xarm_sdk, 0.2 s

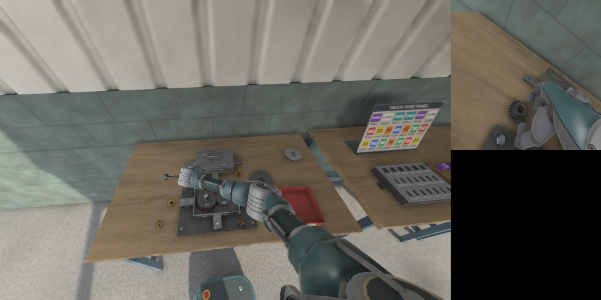R 605 120 841, 2 8 -100, 100 -6 2, 30, tips 16 15 108, 16 77 108, 7 44 68, -10 41 59, -22 41 53. Base. Head -8 47. Camera 134 -11 1568, 67 -10 -73, -14 -99 0
arm.set_servo_cartesian([605.0, 119.5, 840.6, 179.1, -4.8, 86.7])
arm.set_gripper_position(268)
arm.move_thumb(15.9, 15.3, 107.7)
arm.move_index(16.2, 77.5, 107.9)
arm.move_middle(6.7, 43.5, 67.8)
arm.move_ring(-10.0, 40.6, 58.6)
arm.move_little(-22.5, 41.3, 53.4)
base.move(0.0, 0.0, 0.0)
head.move(-8.1, 46.9)

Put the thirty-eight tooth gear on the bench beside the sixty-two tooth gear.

arm.set_servo_cartesian([585.4, 94.8, 880.1, 179.1, -4.8, 86.7])
arm.set_gripper_position(251)
arm.move_thumb(15.9, 17.3, 106.7)
arm.move_index(16.1, 77.1, 107.0)
arm.move_middle(5.7, 43.5, 73.8)
arm.move_ring(-10.0, 40.6, 64.6)
arm.move_little(-21.4, 40.3, 56.4)
base.move(-0.1, 0.1, 0.0)
